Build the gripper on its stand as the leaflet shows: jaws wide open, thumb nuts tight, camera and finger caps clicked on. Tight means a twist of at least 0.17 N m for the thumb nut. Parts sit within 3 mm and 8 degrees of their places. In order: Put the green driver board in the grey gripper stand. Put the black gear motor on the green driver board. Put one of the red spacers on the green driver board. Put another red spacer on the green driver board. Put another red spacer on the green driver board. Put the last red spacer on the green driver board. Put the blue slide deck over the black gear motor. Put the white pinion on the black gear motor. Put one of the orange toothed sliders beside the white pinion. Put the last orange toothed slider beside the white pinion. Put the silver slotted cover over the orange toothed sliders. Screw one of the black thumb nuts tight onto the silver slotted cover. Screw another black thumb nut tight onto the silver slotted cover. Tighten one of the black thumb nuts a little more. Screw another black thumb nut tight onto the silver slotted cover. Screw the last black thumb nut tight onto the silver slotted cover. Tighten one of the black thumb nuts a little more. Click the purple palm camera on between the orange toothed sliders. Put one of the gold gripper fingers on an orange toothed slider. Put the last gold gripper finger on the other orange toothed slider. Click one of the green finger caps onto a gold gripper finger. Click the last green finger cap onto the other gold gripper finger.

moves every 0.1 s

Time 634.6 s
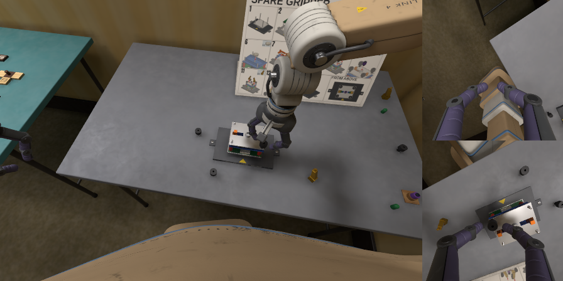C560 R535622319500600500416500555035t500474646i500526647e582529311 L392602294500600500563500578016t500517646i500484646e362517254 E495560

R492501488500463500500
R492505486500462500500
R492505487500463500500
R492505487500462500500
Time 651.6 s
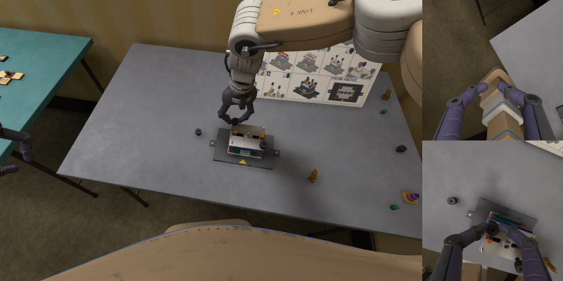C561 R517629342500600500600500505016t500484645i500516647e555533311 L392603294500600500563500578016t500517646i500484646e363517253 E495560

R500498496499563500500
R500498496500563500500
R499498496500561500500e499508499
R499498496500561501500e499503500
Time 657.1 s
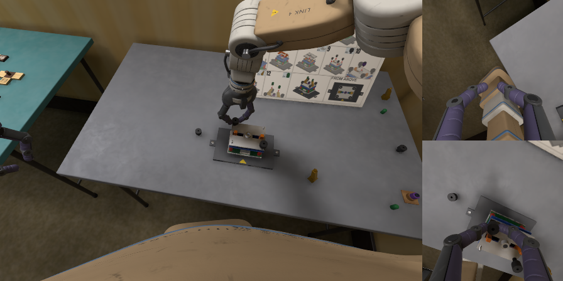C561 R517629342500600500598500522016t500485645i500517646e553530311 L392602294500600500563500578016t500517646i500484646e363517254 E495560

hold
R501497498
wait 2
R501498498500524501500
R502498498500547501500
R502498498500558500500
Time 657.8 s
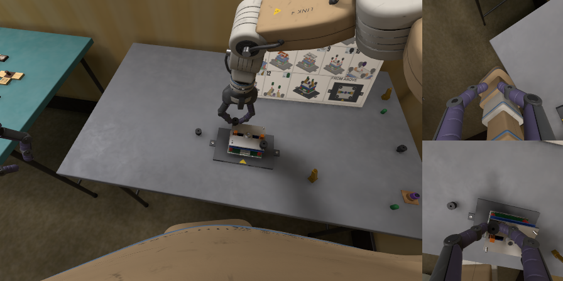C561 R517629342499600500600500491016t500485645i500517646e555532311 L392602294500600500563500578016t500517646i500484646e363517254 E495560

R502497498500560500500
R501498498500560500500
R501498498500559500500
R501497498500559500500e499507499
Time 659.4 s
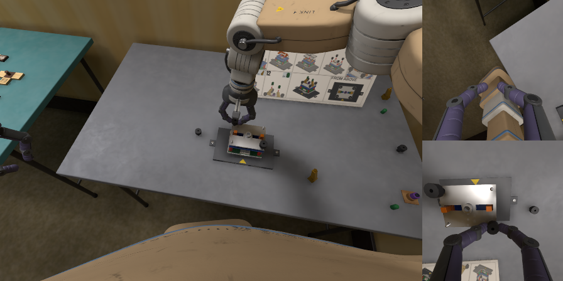C561 R517629341501600500406501535016t500484645i500516646e556537311 L392602294500600499563500578016t500517646i500484646e362517254 E495560

R501497499500559500500e497500499
R501498499501560500500e499502499
R501497499501559500500t500512495i500483493
R501497499500559501500t500504498i500494498
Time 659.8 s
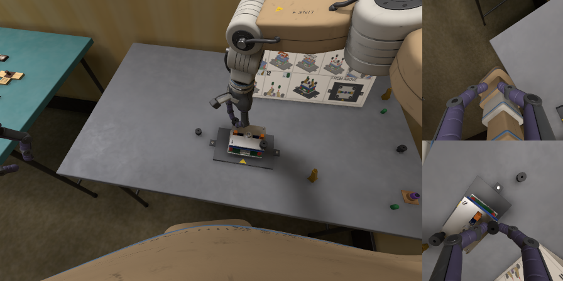C561 R517629341501600500464500593016t500484645i500516646e556538311 L392602294500600500563500578016t500517646i500484646e363517254 E495560

R501498499500555501500t500499500i500501500
R501498499500536500500t500497500i500503500
R501498498500510500500i500503500e496498500
R501498498500477500500
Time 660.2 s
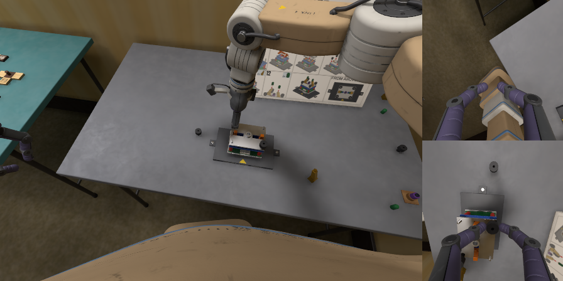C561 R517629342500600499514501599022t500481646i500519646e556541311 L392602294500600500563500578016t500517646i500484646e363517254 E495560

R502498499500454500500t500499500
R502499499500442500500t500498500i500501500
R502499499500438500500i500501500
R501499498500439500500i500501500e494488499
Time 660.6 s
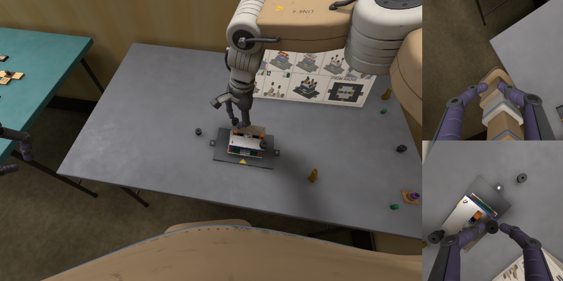C561 R517629342501600500442501582025t500479646i500520646e556537311 L392602294500600500563500578016t500517646i500484646e363517254 E495560

R501498498500439500500t500499500i500501500
R501498498500438500500
R502499498500439500500
R502499499500438501500
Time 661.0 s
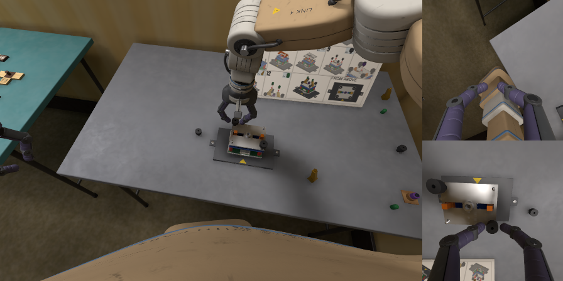C561 R517629342501600500400501507027t500478646i500521646e554532311 L392602294500600500563500578016t500517646i500484646e363517254 E495560

R501498499500439500500e496495500
R501498499500438500500
R501499499500439500500e497501499
R501499498500439500500e499503500
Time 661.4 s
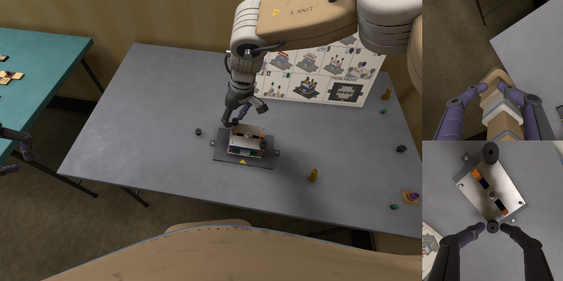C561 R517629342500600500430500428027t500478646i500521646e554530311 L392603294500600500563500578016t500517646i500484646e363517254 E495560

R502499498500438500500
R501498499500439500500e497501499
R501498499500439500500e498502500
R502499498500440500500e499502500
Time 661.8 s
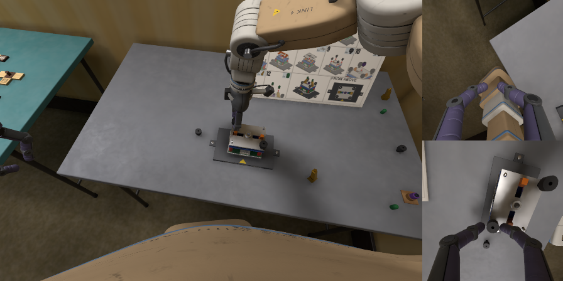C561 R517629342500600500512500401027t500478646i500521646e554530311 L392603294500600500563500578016t500517646i500484646e363517254 E495560

R501499499500439500500e497502500
R501499499500438500500e498504501
R501499499500439500500e498504501
R502499499500437500500e498502501
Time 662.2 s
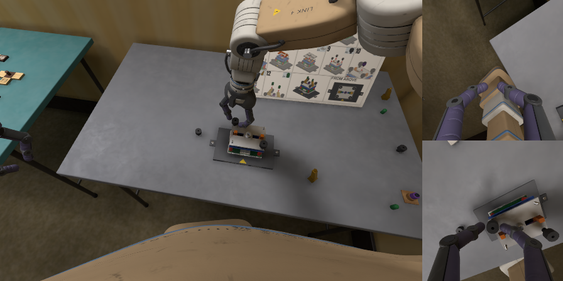C561 R517629342500600500584500445027t500478646i500521646e554530311 L392602294500600500563500578016t500517646i500484646e363517254 E495560

R501498499500437500500e497500501
R501498498500438500500e497500501
R501499498500439500500e497501500
R501499499500438501500
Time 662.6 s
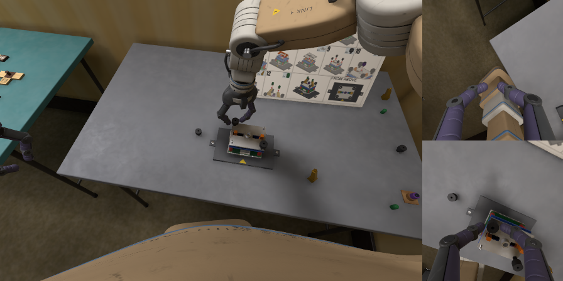C560 R517629342500600500595500531027t500478646i500521646e554530311 L392602294500600500563500578016t500517646i500484646e363517254 E495560

R501499499500439501500t500504500i500496500
R501498499500438500500
R501498499500443500500t500504500i500496500
R501498499500463500500t500504500i500496500
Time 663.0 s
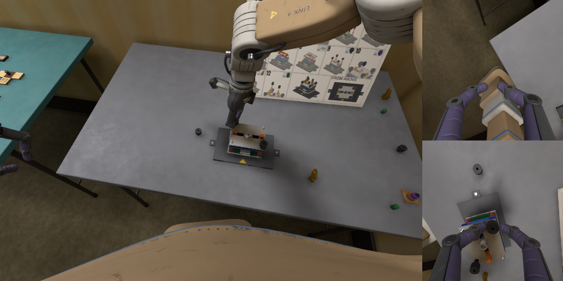C561 R517628342500600500538500592021t500481646i500519647e551525310 L392602294500600500563500578016t500517646i500484646e363517254 E495560

Rt500502500i500496499
R502499499500498500500t500508497i500486495
Rt500515493i500478490
Rt500517493i500476489
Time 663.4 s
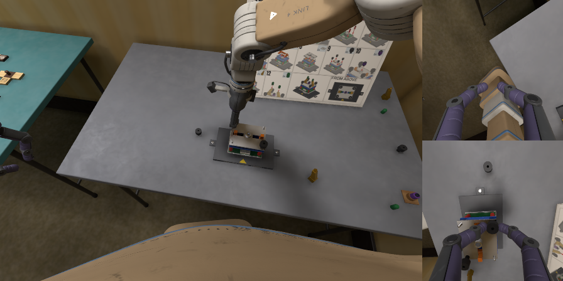C561 R517629342500600499527500596017t500483646i500517646e550524310 L392602294500600500563500578016t500517646i500484646e363517254 E495560

Rt500517493i500476489
R502498499500504500500
R502498499500525500500
R502499499501547501500
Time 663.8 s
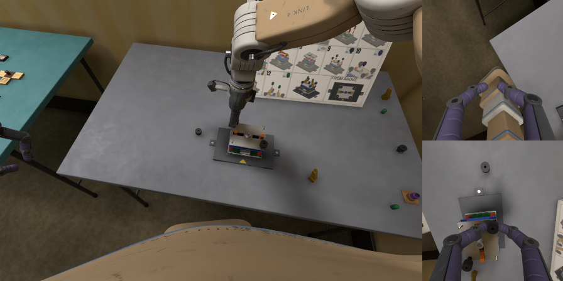C561 R517629342500600499540500592017t500483646i500516646e551525310 L392602294500600500563500578016t500517646i500484646e363517254 E495560

R502499498501558500500
R502498498500560500500
R501499498500562500500
R501499498500561500500
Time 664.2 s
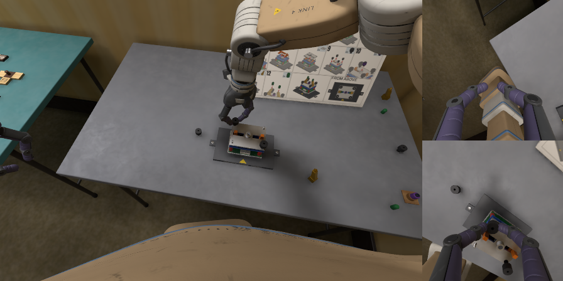C561 R517629342500600500596500529016t500483646i500516646e555530311 L392602294500600500563500578016t500517646i500484646e363517254 E495560

R501498498500560500500
R501498498500561500500
R501498498500561500500
R501498498500562500500
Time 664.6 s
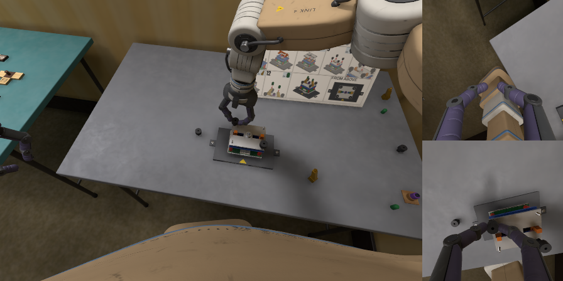C561 R517629342500600500585500447016t500483646i500516646e556535311 L392602294500600500563500578016t500517646i500484646e363517254 E495560

R501498498500562500500e497507500
R501498498500562500500e497503499
R501498498500562500500e496500500
R501498498500561500500e497500499
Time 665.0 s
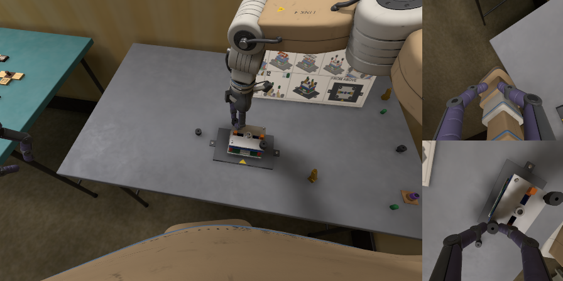C561 R517629342500600500513500401016t500483646i500516646e557537312 L392603294500600499563500578016t500517646i500484646e363517254 E495560

R500498498500561500500e496500499
R500498498500561500500e496501499
R501498499500562500500e496500499
R501498499500561500500e496499499
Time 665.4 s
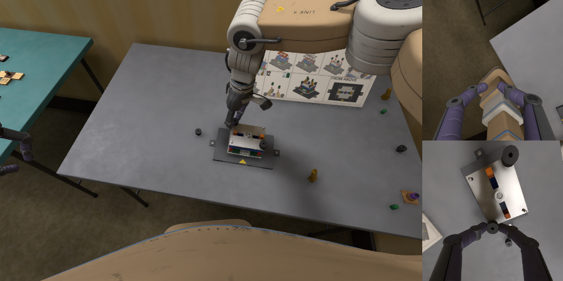C561 R517629341500600500432500427016t500483646i500516646e556537311 L392602294500600500563500578016t500517646i500484646e362517254 E495560

R501498499500562500500
R501498499501561500500e498503500
R501498499501561500500e497499500
R501498499500561500500e496498499
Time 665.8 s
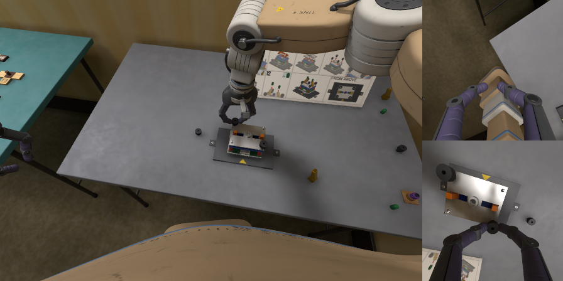C561 R517629341501600500400501505016t500483646i500516646e556537312 L392602294500600500563500578016t500517646i500484646e363517254 E495560

R501498499500562501500e497499501
R501498499500561501500e498500501
R501498499500561500500e497501499
R501498499500561500500t500513495i500482493e498502499
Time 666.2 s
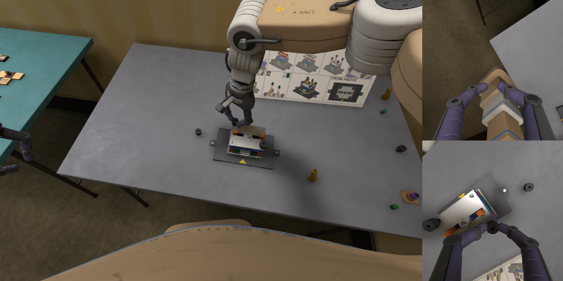C561 R517629342500600499440501580016t500483646i500516646e556538312 L392603294500600500563500578016t500517646i500484646e363517254 E495560

R501498499501562500500t500504498i500494498
R502498499501557500500t500499500i500501500
R502498499500538500500t500497500i500503500
R502498498500510500500i500503500
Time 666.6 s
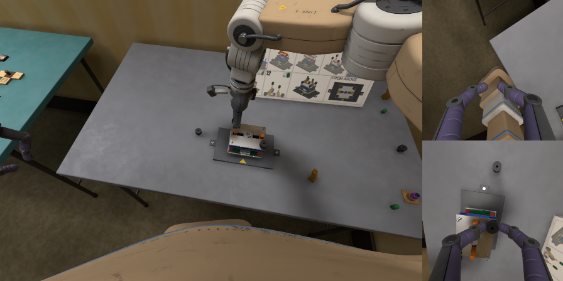C561 R517628342500600500511500599022t500480646i500518646e557540311 L392602294500600500563500578016t500517646i500484646e363517254 E495560

R501499498500478500500e496493499
R501499498500454500500t500499500
R501498499500441500500i500501500
R501499498500438500500t500499500i500501500
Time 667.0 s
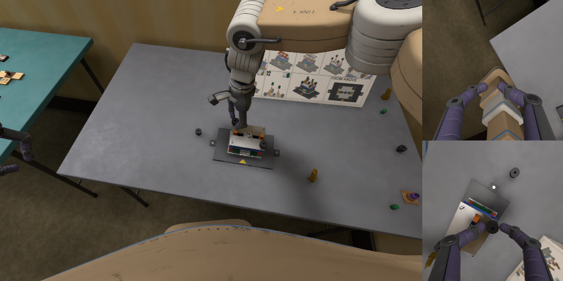C561 R517629342500600500460500591025t500479646i500520646e556537312 L392602294500600500563500578016t500517646i500484646e363517254 E495560

R501499499500438500500t500499500i500501500
R501499498500439500500i500501500e493487500
R501498498500440500500
R502498499500438500500
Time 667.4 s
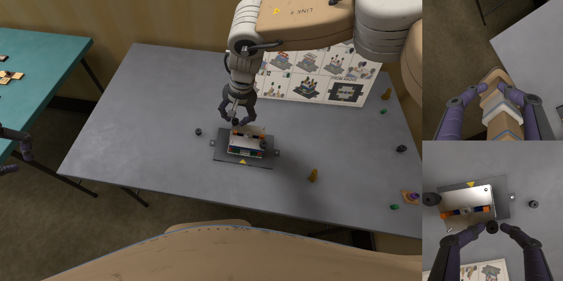C561 R517629341501600500404500527027t500478646i500521646e554531311 L392602294500600500563500578016t500517646i500484646e363517254 E495560

R502498499499438500500e495496500
R502499499499438500500
R501499498500438500500e498501500
R501499499500439500500e498503501
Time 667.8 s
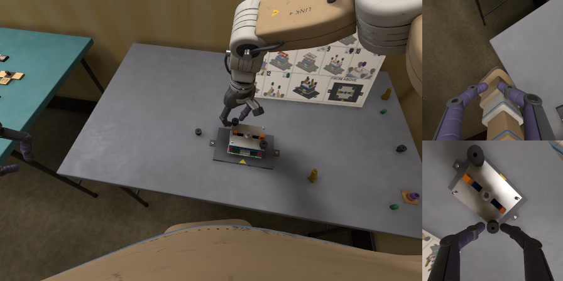C561 R517629342500600500418500443027t500478646i500521646e554530311 L392603294500600500563500578016t500517646i500484646e363517254 E495560

R501499499500439500500e498503501
R501498499500438500500e498502500
R501498499500439500500e498501501
R501499498500438500500e499503501
